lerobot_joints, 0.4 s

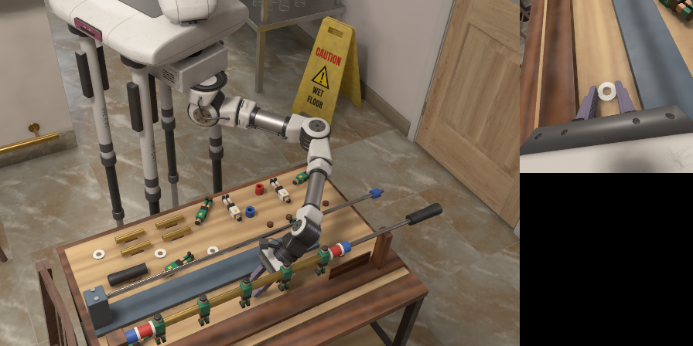R joints -30 87 98 91 53 56 64, 716 -294 31, -24 -67 -71, -94 34 0, 31. Torso joints 586. Base. Camera 1338 -1047 1371, -47 57 -68, 75 66 4
{"j1.pos": -30.1, "j2.pos": 87.1, "j3.pos": 98.4, "j4.pos": 90.9, "j5.pos": 52.9, "j6.pos": 55.6, "j7.pos": 64.4, "grip.pos": 28, "t1.pos": 585.6, "forward.pos": 0.0, "left.pos": 0.0, "turn_left.pos": 0.0}

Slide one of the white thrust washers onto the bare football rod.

{"j1.pos": -34.7, "j2.pos": 95.1, "j3.pos": 94.0, "j4.pos": 95.9, "j5.pos": 46.5, "j6.pos": 58.7, "j7.pos": 55.6, "grip.pos": 0, "t1.pos": 586.2, "forward.pos": 0.0, "left.pos": -0.1, "turn_left.pos": 0.0}
